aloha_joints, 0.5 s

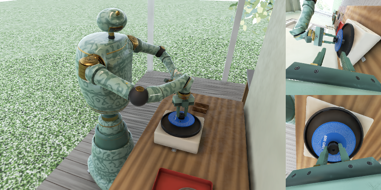R joints 84 16 -83 78 113 -110 156, 529 -66 157, 0 0 -100, 87 50 0, 32. L joints 58 59 -84 103 -6 32 -43, 467 117 183, 30 -95 -12, -3 11 -99, 48. Torso joints 336. Base. Camera 682 -1038 837, -33 80 -50, 93 37 0
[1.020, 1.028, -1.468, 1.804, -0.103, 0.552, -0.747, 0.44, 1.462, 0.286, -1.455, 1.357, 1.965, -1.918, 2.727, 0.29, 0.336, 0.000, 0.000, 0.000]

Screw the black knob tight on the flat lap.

[1.021, 1.027, -1.468, 1.803, -0.104, 0.553, -0.747, 0.44, 1.451, 0.290, -1.448, 1.360, 1.950, -1.904, 2.704, 0.44, 0.336, 0.000, 0.000, 0.000]
